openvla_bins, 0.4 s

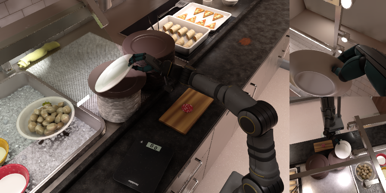R -49 -115 1013, -90 20 38, -38 -78 -49, 0, tips 14 38 100, 18 48 104, 6 49 105. Camera 1821, -4 -71 -70

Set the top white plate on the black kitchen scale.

139 159 98 127 105 106 0 129 128 129 128 128 128 128 127 128
